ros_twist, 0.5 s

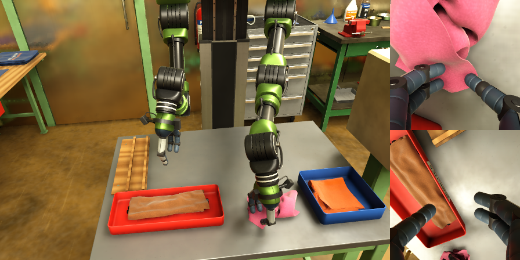R 646 -212 1003, 0 0 -100, -97 26 0, 49, tips 0 -34 145, 12 33 147, -12 33 146. L 777 65 871, -16 -5 -98, 92 34 -17, 25, tips 0 21 145, 12 -21 146, -12 -22 147. Base. Camera 1372 -87 1560, -84 -5 -54, -3 100 -4

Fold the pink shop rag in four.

right_twist: {linear: {x: 0.000, y: 0.000, z: 0.000}, angular: {x: 0.00, y: 0.00, z: 0.00}}
right_gripper: {position: 0.050}
right_thumb: {thumb_x: 0.000, thumb_y: 0.000, thumb_z: 0.000}
right_index: {index_x: 0.000, index_y: 0.000, index_z: 0.000}
right_middle: {middle_x: 0.000, middle_y: 0.000, middle_z: 0.000}
left_twist: {linear: {x: -0.002, y: 0.000, z: -0.005}, angular: {x: 0.03, y: -0.13, z: 0.00}}
left_gripper: {position: 0.025}
left_thumb: {thumb_x: 0.000, thumb_y: -0.001, thumb_z: 0.000}
left_index: {index_x: 0.000, index_y: 0.000, index_z: 0.000}
left_middle: {middle_x: 0.000, middle_y: 0.004, middle_z: -0.002}
cmd_vel: {linear: {x: 0.000, y: 0.000}, angular: {z: 0.000}}
